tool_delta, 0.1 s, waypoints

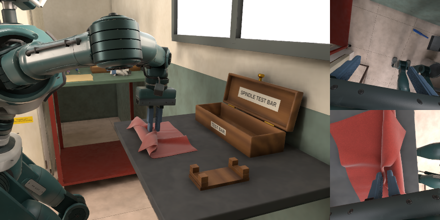R -36 291 790, -8 100 -3, -94 -8 -33, 12. L -271 205 1387, 0 100 0, 39 0 -92, 110. Base. Camera 328, 0 29 96, 100 1 0

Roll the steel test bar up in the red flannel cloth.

R500514487493499477506 L500500500 B500500500
